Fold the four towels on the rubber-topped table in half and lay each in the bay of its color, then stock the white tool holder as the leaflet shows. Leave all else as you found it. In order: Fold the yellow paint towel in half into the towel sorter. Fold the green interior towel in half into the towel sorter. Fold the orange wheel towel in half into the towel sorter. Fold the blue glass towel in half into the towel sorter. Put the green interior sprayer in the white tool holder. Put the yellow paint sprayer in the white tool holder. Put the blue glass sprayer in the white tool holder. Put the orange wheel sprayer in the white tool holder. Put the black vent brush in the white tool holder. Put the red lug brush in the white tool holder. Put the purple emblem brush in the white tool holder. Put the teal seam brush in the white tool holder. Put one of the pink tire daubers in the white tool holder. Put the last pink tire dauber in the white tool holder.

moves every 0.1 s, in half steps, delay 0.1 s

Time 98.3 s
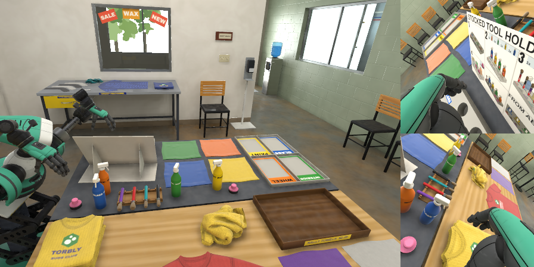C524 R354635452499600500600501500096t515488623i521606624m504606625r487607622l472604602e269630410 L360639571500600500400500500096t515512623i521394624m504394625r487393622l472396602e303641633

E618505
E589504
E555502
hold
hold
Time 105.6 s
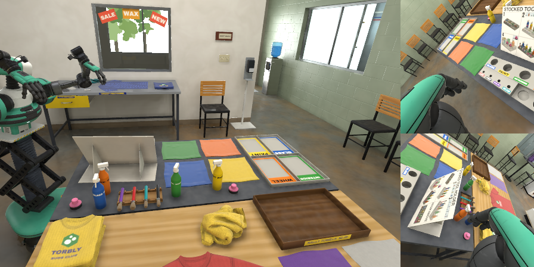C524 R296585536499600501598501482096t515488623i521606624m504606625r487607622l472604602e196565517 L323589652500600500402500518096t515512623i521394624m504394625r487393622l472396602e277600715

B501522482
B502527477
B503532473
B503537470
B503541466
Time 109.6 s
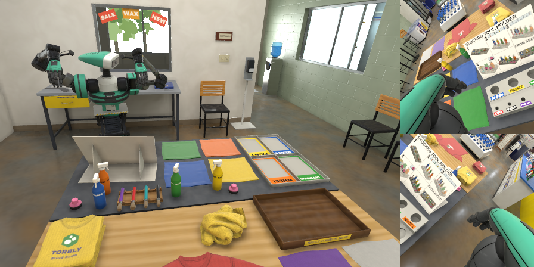C524 R287585618500600501538501408096t515488623i521606624m504606625r487607622l472604602e216565692 L399589657500600500462500593096t515512623i521394624m504394625r487393622l472396602e426600730

B508532497
B510536496
B511541495
B512546495
B513550495
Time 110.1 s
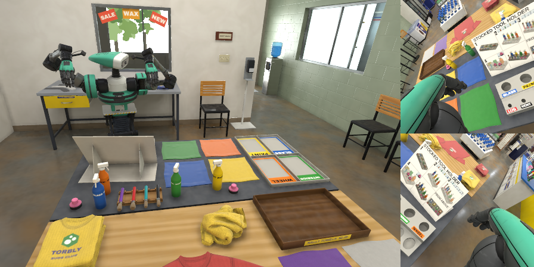C524 R305585620500600501537501407096t515488623i521606624m504606625r487607622l472604602e234565696 L418589659500600500464500593096t515512623i521394624m504394625r487393622l472396602e444600731

B514554495
B515557494
B516560493
B517563493
B517565493
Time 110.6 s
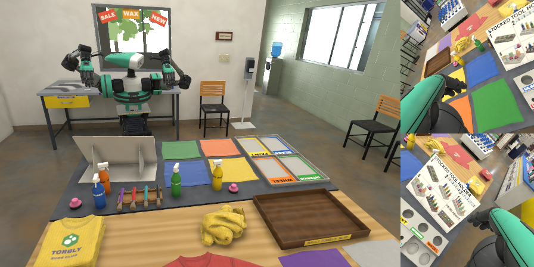C524 R333585625500600501535501406096t515488623i521606624m504606625r487607622l472604602e263565701 L447589660500600499466501594096t515512623i521394624m504394625r487393622l472396602e474600732

B518567493
B518570493
B519571493
B519571492
B519572492
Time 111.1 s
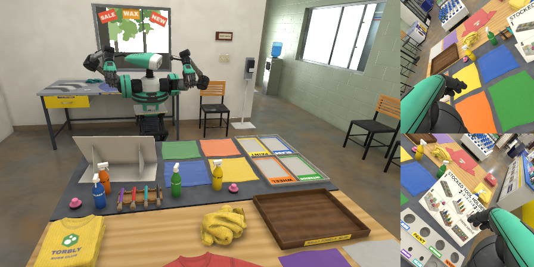C524 R369585629500600501532501405096t515488623i521606624m504606625r487607622l472604602e299565707 L484589662500600499468501595096t515512623i521394624m504394625r487393622l472396602e511600732

B519573492
B519572492
B519571493
B519571493
B518569493
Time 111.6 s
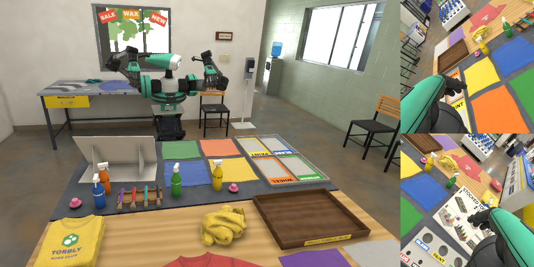C524 R405585632500600501530501404096t515488623i521606624m504606625r487607622l472604602e338565713 L521589662500600499471501596096t515512623i521394624m504394625r487393622l472396602e551600731

B518567493
B517565493
B516563493
B516560493
B516557494
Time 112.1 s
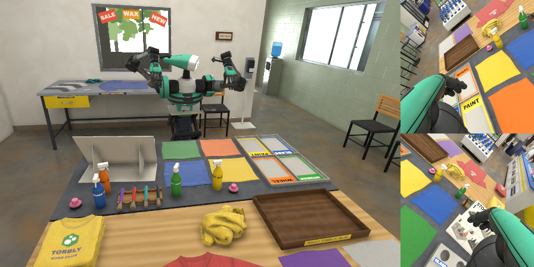C524 R438585635500600501527501404096t515488623i521606624m504606625r487607622l472604602e374565717 L555589661500600499474500596096t515512623i521394624m504394625r487393622l472396602e587600730

B514553495
B513550495
B512546495
B511541495
B509536496
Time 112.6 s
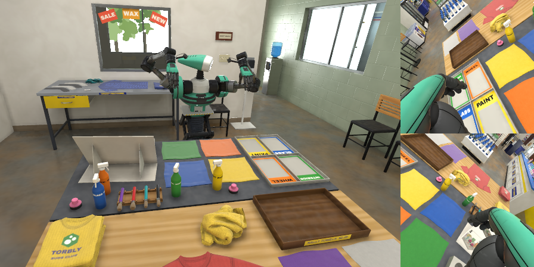C524 R464585635500600501525501403096t515488623i521606624m504606625r487607622l472604602e402565719 L581589659500600499476500597096t515512623i521394624m504394625r487393622l472396602e615600727

B508532497
B507528497
B506522497
B504517498
B503512499
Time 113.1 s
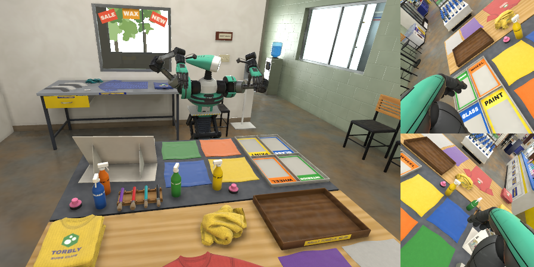C524 R478585636500600501524501403096t515488623i521606624m504606625r487607622l472604602e419565720 L596589658500600499477500597096t515512623i521394624m504394625r487393622l472396602e632600726

B502507499
hold
hold
hold
hold
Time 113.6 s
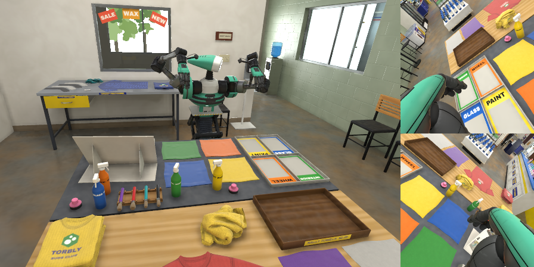C524 R480585636500600501524501403096t515488623i521606624m504606625r487607622l472604602e422565720 L597589658500600499477500597096t515512623i521394624m504394625r487393622l472396602e635600725

hold
E499501
E486506
E461518
E428533
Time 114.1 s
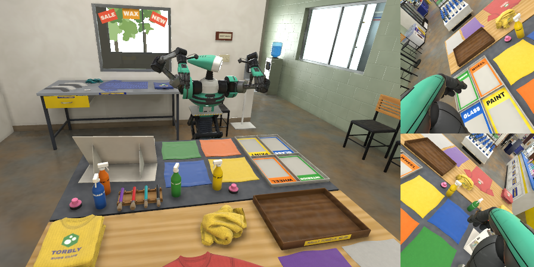C524 R480585636500600501524501403096t515488623i521606624m504606625r487607622l472604602e422565720 L598589658500600499477500597096t515512623i521394624m504394625r487393622l472396602e635600725

E396548
E371560
E357566
E355567
E365562
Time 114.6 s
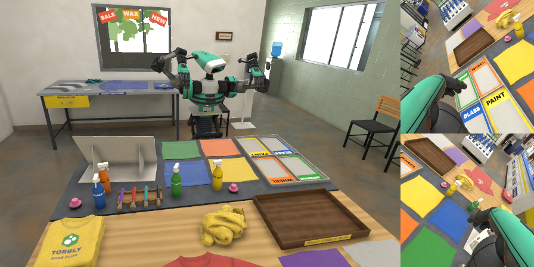C524 R480585636500600501524501403096t515488623i521606624m504606625r487607622l472604602e422565720 L598589658500600499477500597096t515512623i521394624m504394625r487393622l472396602e635600725

E387552
E419538
E454522
hold
hold
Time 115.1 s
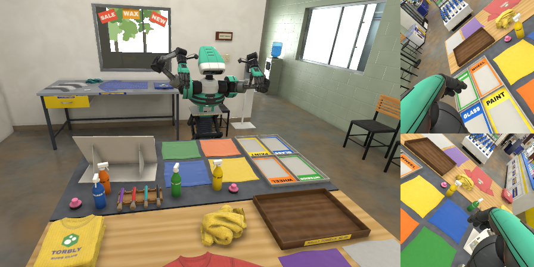C524 R480585636500600501524501403096t515488623i521606624m504606625r487607622l472604602e422565720 L598589658500600499477500597096t515512623i521394624m504394625r487393622l472396602e635600725

hold
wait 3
B501500500
B507499498
B515498495
B523496493
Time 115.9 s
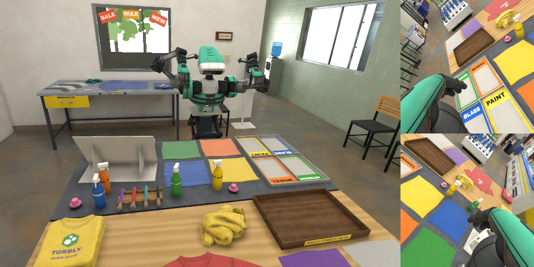C524 R480584636500600501523501403096t515488623i521606624m504606625r487607622l472604602e422565719 L597589658500600499477501597096t515512623i521394624m504394625r487393622l472396602e635600724

B529495492
B531495492
B529496492
B524496493
B516497495
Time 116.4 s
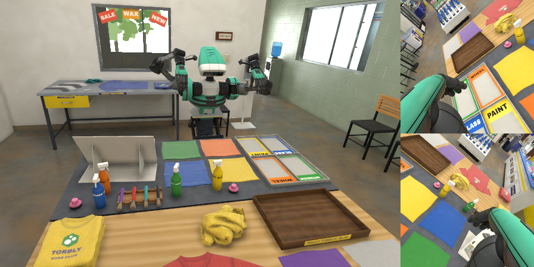C524 R477585620500600501521501402096t515488623i521606624m504606625r487607622l472604602e422565708 L595589639500600500480500598096t515512623i521394624m504394625r487393622l472396602e635600706

B507499498
hold
hold
hold
hold
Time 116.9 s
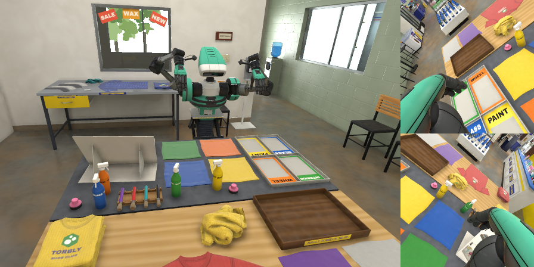C524 R476585618500600501520501402096t515488623i521606624m504606625r487607622l472604602e422565704 L594589635500600499481501598096t515512623i521394624m504394625r487393622l472396602e635600701

hold
hold
hold
hold
hold
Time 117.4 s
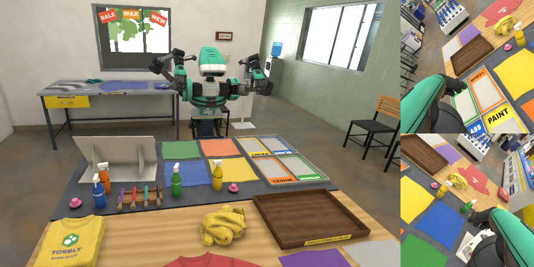C524 R476585617500600501520501402096t515488623i521606624m504606625r487607622l472604602e422565704 L594589635500600500481500598096t515512623i521394624m504394625r487393622l472396602e635600701

hold
R500510498e499510496 L500510498e496518489
R501526496e498528491 L501526496e495542478
R501542496502500500500e497546487 L501544496502500500500e497554477
R501552494e495554486 L501552494e505550487
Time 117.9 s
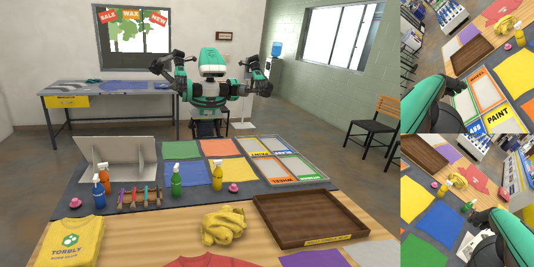C524 R476588617500600501520501402096t515488623i521606624m504606625r487607622l472604602e421568703 L595592635500600499481501598096t515512623i521394624m504394625r487393622l472396602e634604699

R501552496e494554490 L501552496e511544496
R500546500e494552490 L500548500e511540496
R500538502e496550491 L499538504e508536494
R500538502e498550491 L500536502e508534494
R500540502e498552489 L500538500e508536494
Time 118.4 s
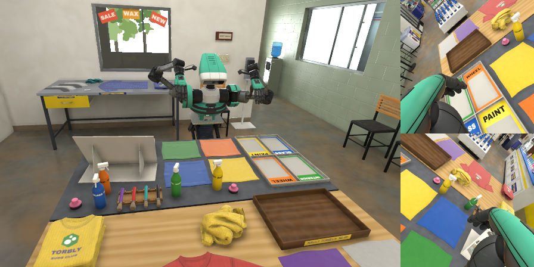C524 R477601616500600502520501402096t515488623i521606624m504606625r487607622l472604602e420582700 L595605634500600500481500598096t515512623i521394624m504394625r487393622l472396602e637617697

R500538500e498552489 L500538500e508536494
R500536502e498552491 L500536502e509534496
R499532506e498552491 L499532504e508532494
R499520506e502548492 L499522506e504528491
R499506506498500500500 L498506508
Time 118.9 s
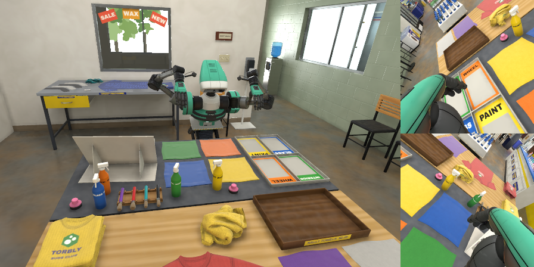C524 R476612617500600502520502402096t515488623i521606624m504606625r487607622l472604602e419597698 L595616634500600500481500598096t515512623i521394624m504394625r487393622l472396602e639627695

R499498504 L499496504
L499492504498500500500
hold
hold
hold
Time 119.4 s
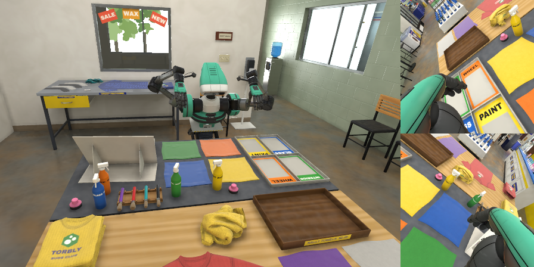C524 R476612618500600500520500402096t515488623i521606624m504606625r487607622l472604602e419600698 L594616635500600499481501598096t515512623i521394624m504394625r487393622l472396602e639628695

R499500498
R490496500499502498500
R480492499497504495500
R468488496496504493500e487514513
R456484494495504488500e481518518
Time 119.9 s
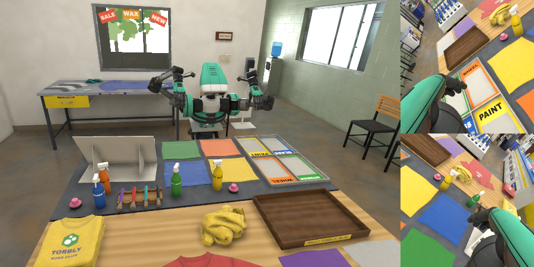C524 R474611617502600499518499402096t515488623i521606624m504606625r487607622l472604602e418601698 L595616635500600499481501598096t515512623i521394624m504394625r487393622l472396602e639628694

R445480491491506486500e477526519
R436478491490508483500e473532518
R428482493490508481500e471540518
R422484492491508479500e470546515
R420490489489506477500e469554511
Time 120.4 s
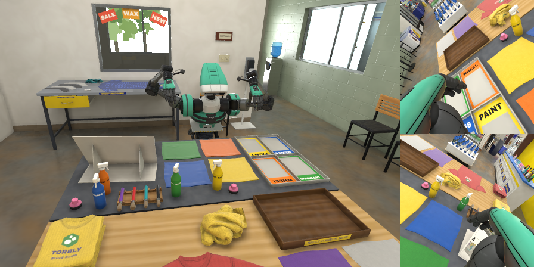C524 R459606615516598491512489401096t515488623i521606624m504606625r487607622l472604602e411609704 L595616635500600499481501598096t515512623i521394624m504394625r487393622l472396602e639628694

R423496486487504476500e470562507
R428502483488504474500e475562502
R435508478488500474500e480566491
R445510472488498474500e484570480 L500500500
R463516466487494476500e490568471
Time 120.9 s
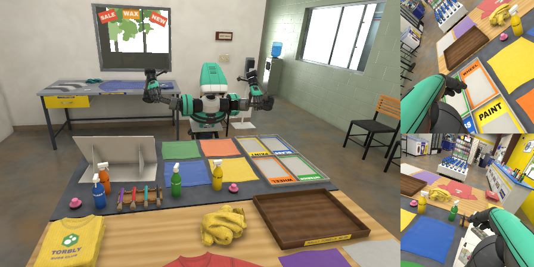C524 R440605611538590478504475403096t515488623i521606624m504606625r487607622l472604602e404626705 L595616635500600499481501598096t515512623i521394624m504394625r487393622l472396602e639628694

R481516460487490478500e498562465
R501514455488488481500e507554452
R520510451488486483500e514548442 Le500498498
R542502446487484485500e523542431
R570508441494480490500e533528422
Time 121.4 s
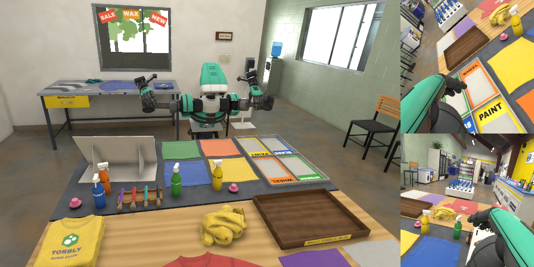C524 R437608600557577472506462408096t515488623i521606624m504606625r487607622l472604602e404643693 L594616635500600499481501598096t515512623i521394624m504394625r487393622l472396602e639628694

R607530433507480498500e546518412
R636554432519484507500e557512409
R654568442527488515500e567500409 Le501494506
R658566460528490521500e573494417
R654554477523492526500e577486426
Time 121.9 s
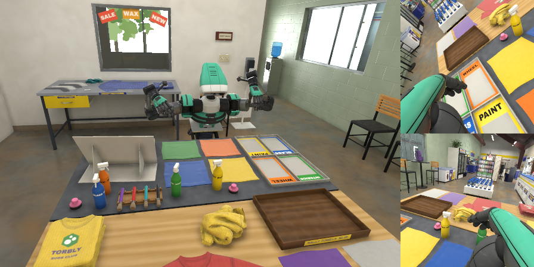C524 R466619583560579490522472407096t515488623i521606624m504606625r487607622l472604602e417647669 L594617635500600500481500598096t515512623i521394624m504394625r487393622l472396602e639628694

R644546489518496529500e579478435
R634536497513498532500e576472448
R620528504507500532500e571468460
R604520511503502532500e567470469
R589512513500502527500e561468476
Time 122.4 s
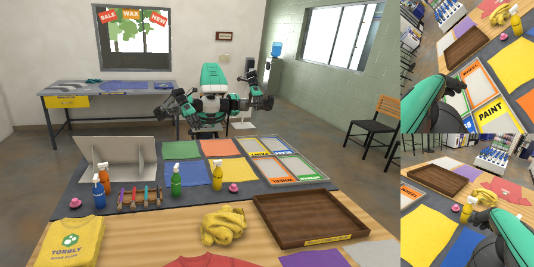C524 R503632579537593507531495405096t515488623i521606624m504606625r487607622l472604602e437641652 L595617635500600500481500598096t515512623i521394624m504394625r487393622l472396602e639628694

R575508514496504524500
R559506512495504521500
R547504511496504518500
R533502508495502513500
R519500507496500507500
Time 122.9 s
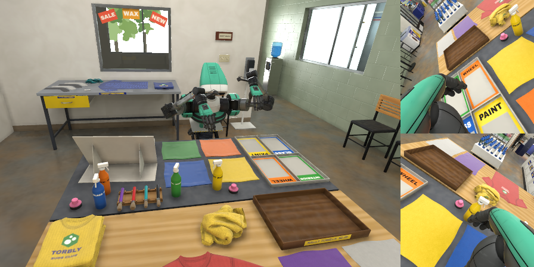C524 R521634581515599505528501404096t515488623i521606624m504606625r487607622l472604602e451634646 L595616635500600500481500598096t515512623i521394624m504394625r487393622l472396602e639628695

R507498504
R504498501500500500500
hold
hold
hold
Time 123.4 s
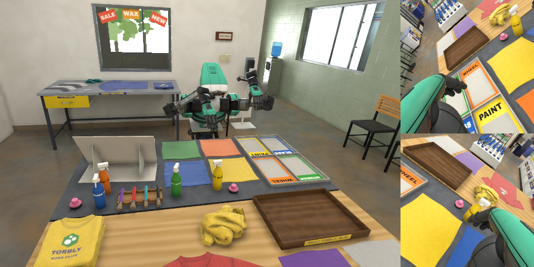C524 R524634582512599504528500404096t515488623i521606624m504606625r487607622l472604602e454633646 L594616635500600499481501598096t515512623i521394624m504394625r487393622l472396602e639628695

R498502500t500503501i500499500m500499500r500498500l500499501 L499504496t500497501i500501500m500501500r500502500l500501501
R500508498t500511503i500494502m500497501r500496500l500497502 L498510491t500489503i500506502m500503501r500504500l500503502e503498505
R501516494t500503501i500497501m500496500e496500501 L496520483500502502500t500499500i500503501m500501500e510496511
R504522493t500510502i500491502m500496500r500496500l500497502 L496528474t500488502i500510502m500505500r500504500l500503502e507496512
R505526489t500499499i500499500m500500499r500498500l500499500 L496538466t500501499i500501500m500501499r500502500l500501500e507496512
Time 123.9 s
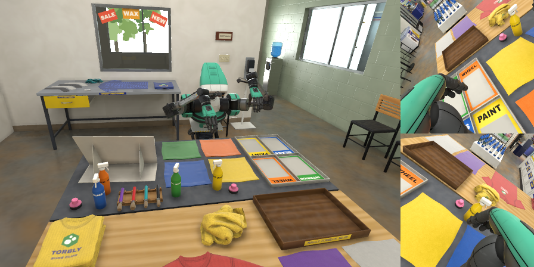C524 R524637581512599504528500404093t515494625i521601626m504603626r488603622l472602604e453633646 L594620632499600499481500598094t515506625i521399626m504396626r488397622l472398604e640628696

R506534485t500500499i500501499m500496500r500496500l500498501 L496546458500502502500t500500499i500499499m500504500r500504500l500502501e505504505
R506538483i500505498 L493552451499502504500t500503499i500495498m500504500e501512496
R509546481t500502500i500504498m500495500r500496500 L493560445499502504500t500498500i500496498m500505500r500504500e497526485
R509546480t500502500i500504498m500497500 L492562440499502504500i500496498m500504500e494530480
R509552480t500504500i500501498m500496500r500497500l500499501 L492568438499502504500t500496500i500498498m500504500r500504500l500501501e493528480
